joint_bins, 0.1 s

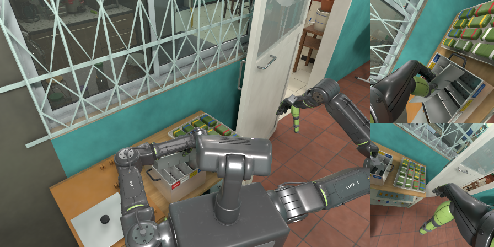R joints 23 104 20 112 105 -90 26, 345 -402 450, 0 0 -100, 100 0 0, 96, tips 15 -12 123, 21 106 124, 4 106 125, -13 107 122, -28 104 102. L joints 89 5 -88 91 46 -101 80, 520 -25 211, 6 24 -97, -99 -7 -8, 0, tips 15 -39 124, 24 -52 125, 7 -52 125, -10 -43 56, -22 -41 51. Torso joints 337. Base. Camera -328 207 1089, 75 -21 -62, -28 -96 -1

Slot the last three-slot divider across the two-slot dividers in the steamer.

128 128 128 128 128 128 128 255 128 128 128 128 128 128 128 128 128 128 128 128 128 128 128 125 125 127 122 126 125 135 0 128 128 128 128 128 128 128 128 128 128 128 128 128 128 128 128 128 128 128
